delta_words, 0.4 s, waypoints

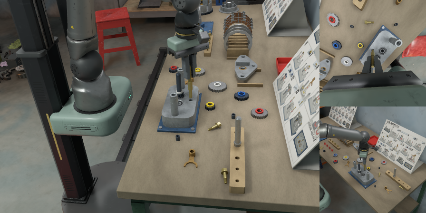R 45 501 932, 0 100 0, -87 0 -49, 9. Camera 638, -5 55 84, 100 9 0

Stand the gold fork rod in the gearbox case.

R down 17 tipaway 0 close 9
